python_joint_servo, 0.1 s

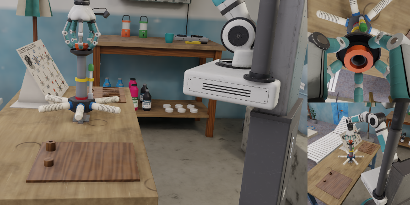R joints -10 30 83 0 67 -79, 649 111 300, 0 0 -100, 1 100 0, 64, tips 0 -40 147, 38 -12 146, 23 32 146, -24 32 146, -39 -13 147. Torso joints 667. Base. Camera -267 1235 482, 44 -85 -27, -88 -47 6
arm.servo_j([-0.183, 0.522, 1.447, 0.004, 1.171, -1.379])
arm.gripper.move(0.064)
arm.move_thumb(0.000, -0.040, 0.147)
arm.move_index(0.038, -0.012, 0.146)
arm.move_middle(0.023, 0.032, 0.146)
arm.move_ring(-0.024, 0.032, 0.146)
arm.move_little(-0.039, -0.013, 0.147)
torso.move(0.667)
base.move(0.000, 0.000, 0.000)

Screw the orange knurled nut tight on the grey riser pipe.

arm.servo_j([-0.182, 0.523, 1.445, 0.003, 1.174, -1.842])
arm.move_middle(0.024, 0.032, 0.146)
arm.move_ring(-0.024, 0.032, 0.147)
arm.move_little(-0.038, -0.013, 0.147)
